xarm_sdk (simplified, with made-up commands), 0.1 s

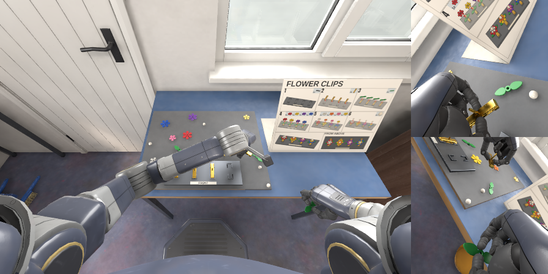R 211 -343 58, 0 0 -100, 86 51 0, 1, tips 18 34 106, 18 56 108, 7 44 67, -10 42 60, -21 40 54. L 413 -151 61, 0 0 -100, -80 60 0, 3, tips 18 -34 106, 19 -58 108, 7 -45 63, -10 -42 56, -22 -42 51. Base. Head 0 56. Camera 103 -1 628, 56 0 -83, 0 -100 0
right.set_servo_cartesian([211.4, -342.6, 58.4, -179.9, 0.1, 120.3])
right.set_gripper_position(9)
right.move_thumb(17.6, 34.0, 106.4)
right.move_index(18.4, 56.4, 108.3)
right.move_middle(6.8, 43.7, 66.9)
right.move_ring(-9.7, 42.1, 59.6)
right.move_little(-21.1, 40.4, 53.9)
left.set_servo_cartesian([413.3, -150.9, 60.7, 179.9, 0.1, -127.1])
left.set_gripper_position(27)
left.move_thumb(18.0, -33.5, 106.0)
left.move_index(18.8, -57.9, 107.9)
left.move_middle(6.6, -45.3, 62.5)
left.move_ring(-9.7, -42.5, 56.1)
left.move_little(-21.9, -41.7, 50.8)
base.move(0.0, 0.0, 0.0)
head.move(0.0, 56.1)

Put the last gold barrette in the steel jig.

right.set_servo_cartesian([211.5, -342.7, 58.4, -179.9, 0.2, 120.3])
right.set_gripper_position(4)
right.move_thumb(17.6, 36.0, 105.5)
right.move_index(18.5, 53.2, 106.5)
right.move_middle(6.8, 44.0, 66.3)
right.move_ring(-9.8, 42.1, 59.5)
right.move_little(-20.8, 40.6, 53.2)
left.set_servo_cartesian([398.0, -137.7, 60.8, 179.8, 0.1, -143.1])
left.set_gripper_position(0)
left.move_thumb(18.3, -36.2, 104.6)
left.move_index(19.5, -53.2, 105.4)
left.move_middle(6.6, -45.0, 62.7)
left.move_ring(-9.9, -41.9, 56.7)
left.move_little(-21.4, -41.3, 51.1)
head.move(0.1, 56.0)
